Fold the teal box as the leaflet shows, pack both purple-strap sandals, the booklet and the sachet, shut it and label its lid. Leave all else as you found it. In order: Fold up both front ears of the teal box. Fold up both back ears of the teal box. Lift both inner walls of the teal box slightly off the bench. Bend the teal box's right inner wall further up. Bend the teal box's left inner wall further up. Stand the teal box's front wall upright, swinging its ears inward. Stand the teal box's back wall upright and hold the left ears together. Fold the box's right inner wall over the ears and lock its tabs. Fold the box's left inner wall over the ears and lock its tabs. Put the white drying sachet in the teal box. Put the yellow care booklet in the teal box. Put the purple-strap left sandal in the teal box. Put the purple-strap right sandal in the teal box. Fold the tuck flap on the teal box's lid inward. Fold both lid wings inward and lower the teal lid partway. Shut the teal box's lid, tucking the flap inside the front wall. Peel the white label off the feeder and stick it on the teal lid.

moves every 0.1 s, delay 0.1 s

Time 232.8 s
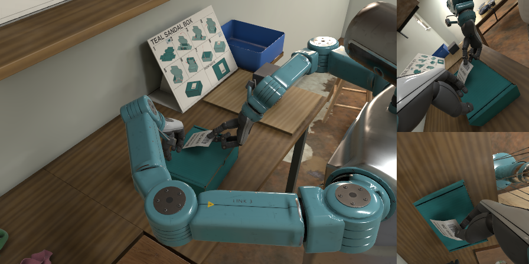C539 R515678464406533503532593483000t515539625i517551625m506544569e600636515 L487675445500600500453500412025t515473625i521433626m504433625e494634358

hold
R500503500498500502500
R499506499497501505500
R498510500496502506500
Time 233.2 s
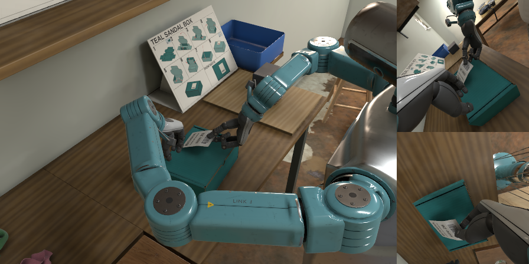C539 R515679464405531502530594481000t515539625i517551625m506544569e601638515 L487675445500600500453500412025t515473625i521433626m504433625e494634358

R498513500496501506500
R499512500497501503500
R501509500498500500500 L501500502
R501505499498500498500 L506502511
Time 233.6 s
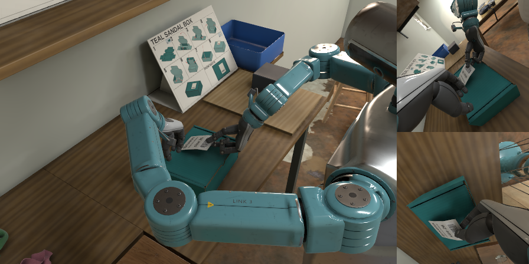C539 R514683464403525503524594476000t515539625i517551625m506544569e604643516 L487675445500600500453500412025t515473625i521433626m504433625e494634358

R501503500498500497500 L512504523
R500502500498500496500 L518506535e504499532
R500502500498500496500 L521508542e507499537
R501501500498500496500 L521511541
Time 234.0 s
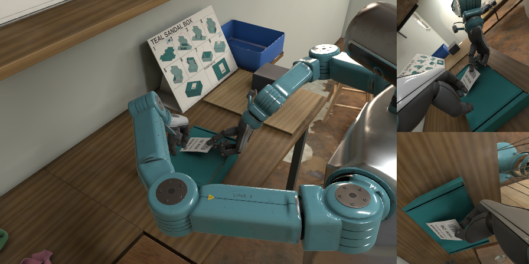C539 R514685464405530502528592474000t515539625i517551625m506544569e603643515 L492677456500600500453500412025t515473625i521433626m504433625e496634370

R501501500498500496500 L518515535
R500502499499500497500 L511519523
R500502499499500497500 L506521511
L502518503
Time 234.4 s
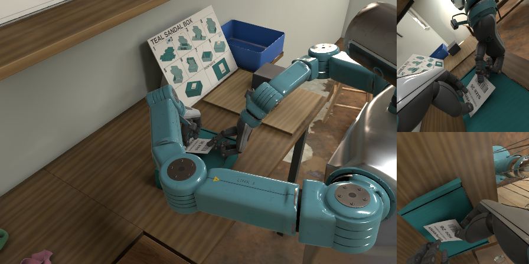C539 R515686464406534501533590472000t515539625i517551625m506544569e602642515 L499684469500600500453500412025t515473625i521433626m504433625e499638380

R500500500499500499500 L500513501
L500510501
L500508500
L500505500
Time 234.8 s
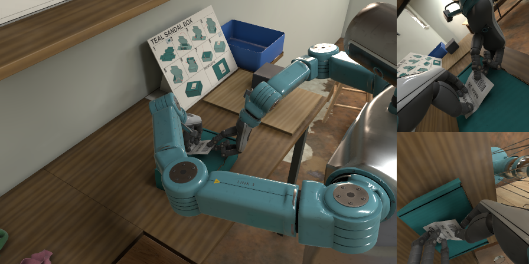C539 R515686464407536501534589471000t515539625i517551625m506544569e602642515 L499689470500600500453500412025t515474625i521433625m504433625e500640380

hold
hold
Li500499500
Rt500503499 Lt500501499
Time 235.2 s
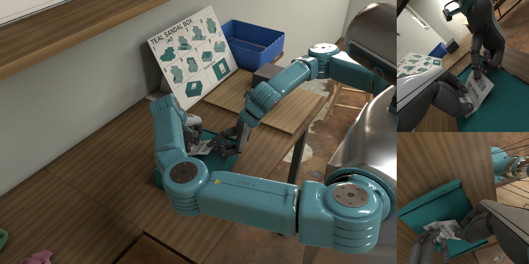C539 R515686464407536501534589471000t515539625i517551625m506544569e602642515 L499689470500600500453500412025t515473625i521433625m504433625e500640380

Rt500501500i500499500
Rt500499500i500501500
Rt500499500i500502500
R500500500t500498500i499503501
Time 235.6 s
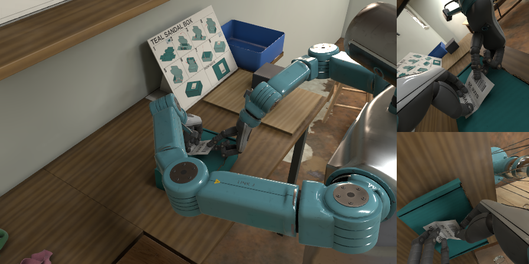C539 R515686464407536501534589471000t515538625i517550625m506544569e602642515 L499689470500600501453500412026t515474624i521433625m504433625e500641380

Rt500498500i499505501 Lt500496500i500503500m500501500
Rt500495500i498511501m500500501 Lt501491499i500506499m500502500
Rt500493500i498515499m500500503 Lt501488498i500508498m500503499
Rt500496500i498517498m500500504 Lt501491498i500506498
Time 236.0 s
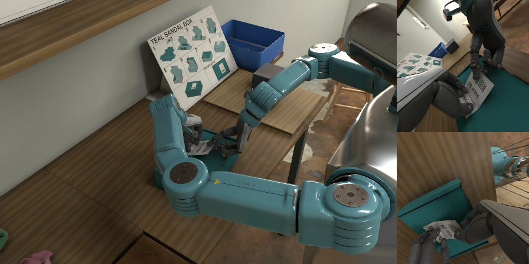C539 R515686464407536501534589471000t515534625i516553626m506544569e602642515 L499689470500600501453501412020t516470623i521436625m504434625e500641380

Ri498517496m500500504 Lt500498500i500500499m500501500
Ri499513497 Lt499503501i500497501m500499501
Ri499510500 Lt499505501i500496501m500498501
Ri499508501m500500501 Lt499506501i500497501
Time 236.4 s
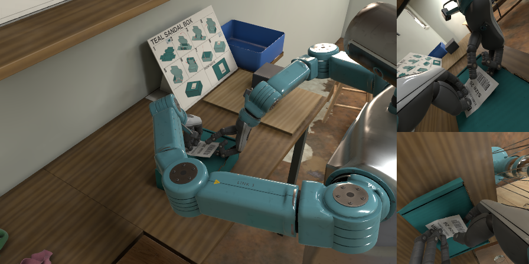C539 R514685464406535501534590471009t515531625i515566622m506544573e602641515 L499690470500600501453500412012t516464622i521438624m504436624e500641380

Ri499506502 Lt499506501i500496501m500497501
Ri499505503
Lt499505501
Ri499504503
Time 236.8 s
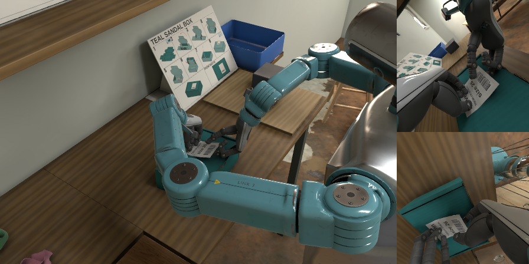C539 R515686464407536501534589471009t515531625i515566624m506543574e602642515 L499690470500600501453500412017t516468623i521437624m504435624e500641380

Ri499503502 Li500497501
Ri499502502 Lt500504501
Ri499500501
hold
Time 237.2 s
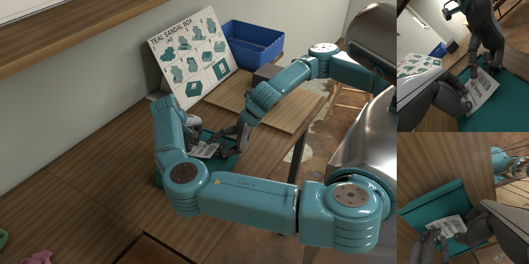C539 R515686464407536501534589471009t515531625i515567627m506544574e602642515 L499689470500600501453500412019t515470623i521436625m504434624e500641380

Ri500499500
Ri500498499
Ri500498499
Ri500498499
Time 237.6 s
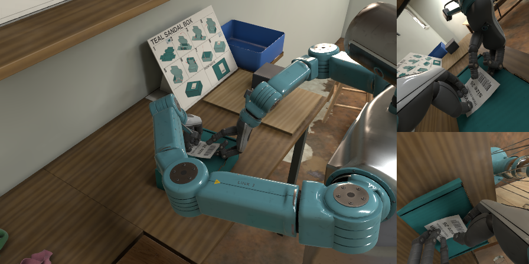C539 R515686464407536501534589471008t515531625i515565626m506544574e602642515 L499689470500600501453500412020t516470623i521436625m504434624e500641380

R501500499i500498499
R503500498
R506500497i500499500
R509500496e503497502
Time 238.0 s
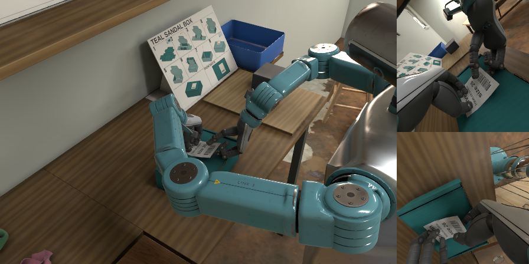C539 R516686463407536501534589471007t515531625i515563625m506544574e603642515 L499689470500600501453500412020t516470623i521436625m504434624e500641380

R511500495
R512499494
R512498494
R513497494
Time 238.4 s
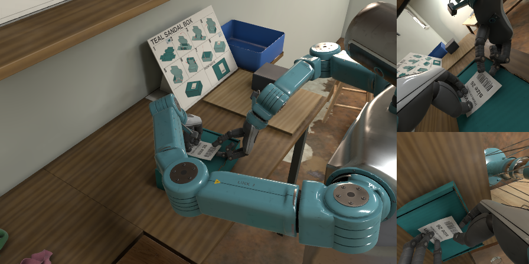C539 R521686461407536501534589471007t515531625i515563626m506544574e604641516 L499689470500600501453500412020t516470623i521436625m504434625e500641380

R519495494
R523493496
R516495498
hold
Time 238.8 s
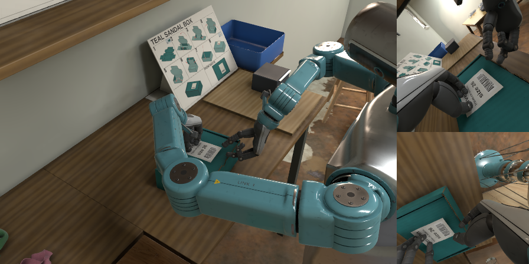C539 R529683459407536501534589471007t515531625i515563626m506544574e608641518 L499689470500600501453500412020t516470623i521436625m504434625e500641380

R500500500
hold
Rt500498500i500502500 L500502499
R505498504t500493500i500507500 L503497501
R510496508t500487500i500513500 L507491502499501500500
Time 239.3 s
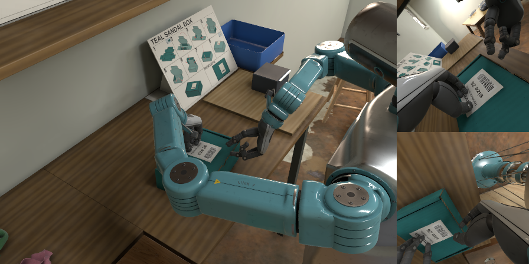C539 R530683459407536501534589471008t515530625i515563626m506544574e609641519 L499689470500600500453500412021t515471624i521435625m504434625e500640380

R516494513t500483500i500517500 L511489499t500502500i500498500
R520493515t500484500i500516500e525490510 L513492495i500499500m500499500
R522492516 L511501493
R521492516 L508508495e498502493
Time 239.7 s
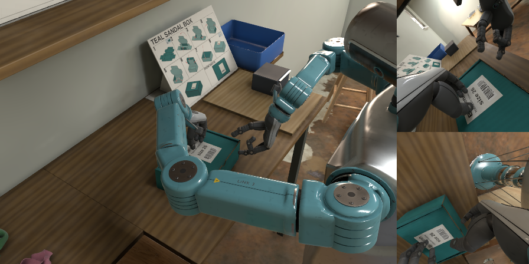C539 R537680464407536501534589471035t515513625i515582626m506544574e619638523 L504686469500600500452500412025t515473624i521433625m504433625e499639378

R521493517i500501500 L504512498e499503496
R520493517 L502510500
R518493518 L502500499
R514493518 L504491497t500500501
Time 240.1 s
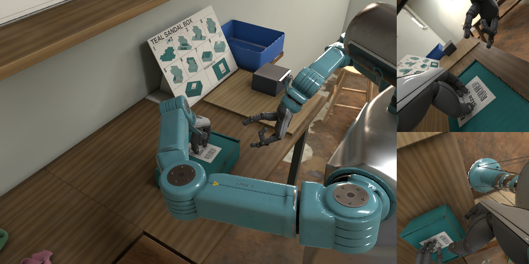C539 R546677471407536501534589471040t515509625i515584626m506544574e633635525 L506690468500600500452500412025t515474624i521434625m504433625e498640377

R508496512 L511487494
R503498504 L518491490
L519500489
L516508491
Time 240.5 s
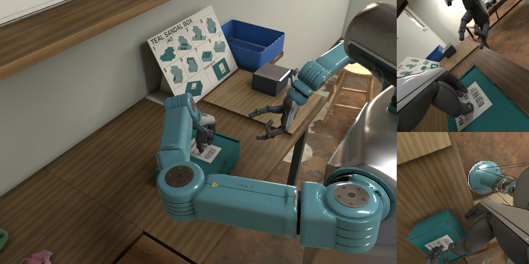C539 R549676475407536501534589471040t515509625i515584626m506544574e638634525 L511686465500600500452500412026t515474625i521433625m504433625e497638373

L510512495
L503512498
L500508500
hold
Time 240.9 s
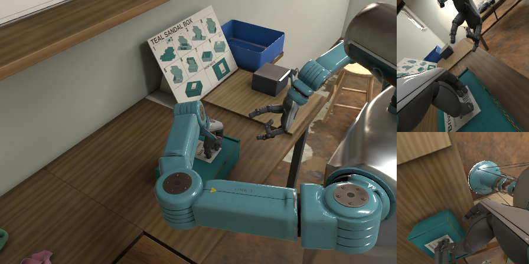C539 R549676475407536501534589471040t515509625i515584626m506544574e638634525 L515690463500600500452500412026t516474625i521433625m504433625e497640372

hold
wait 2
L499496500t499506499i500494500m500495500
L499489498t499513499i500489500m500489500e498491496
L496480489502498501500t500518499i500484500m500484500
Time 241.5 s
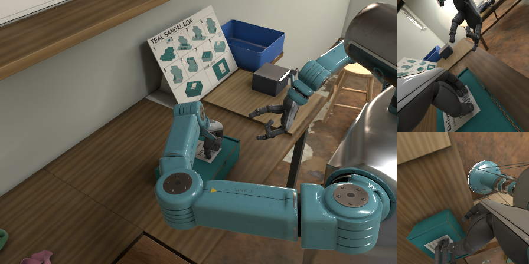C539 R549676475407536501534589471040t515509625i515584626m506544574e637634525 L514689463500600499452499412031t515476624i521430625m504430625e497639372

R500500500 L493477477503496501500t500513500
L489480464504493502500t500506500
L485486453505491503500
L483489448506490503500
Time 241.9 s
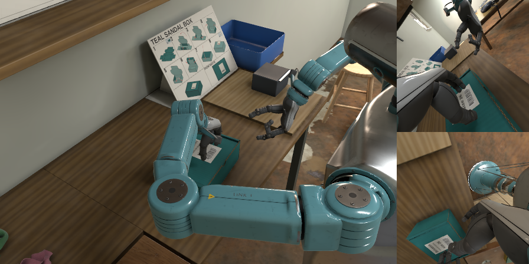C539 R549676475407536501534589471040t515509625i515584626m506544574e638634525 L511680451497600504459503409059t515491624i521416625m504416625e493635354

L483490447506490503500e505493434
L484490447505490503500
L484489447505490503500
L483490447505490503500
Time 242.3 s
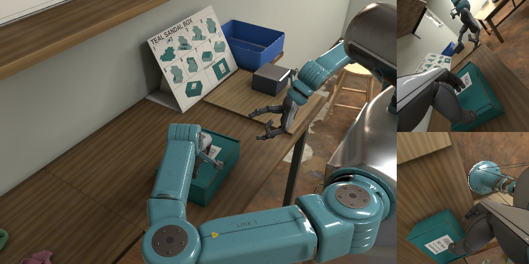C539 R549676475407536501534589471040t515509625i515584626m506544574e638634525 L503676429491599513473510404059t515491624i521416625m504416625e498632326

L485491451505491502500
L491494470503494501500
L496498490
hold
